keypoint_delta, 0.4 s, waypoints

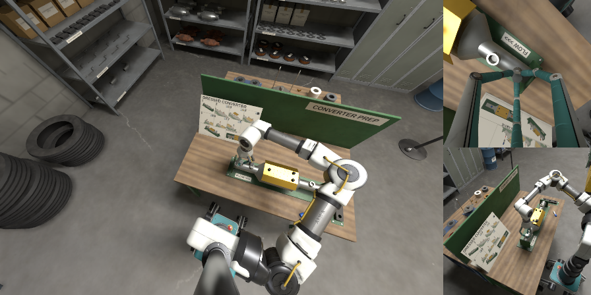R 120 856 336, 0 100 0, -98 0 22, 21, tips 0 -16 199, 14 9 199, -15 8 200. Base. Camera 990, 0 89 46, 100 0 0

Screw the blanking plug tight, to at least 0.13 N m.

R500501501499500545504500453t500493500i506503500m496504500 B500500500
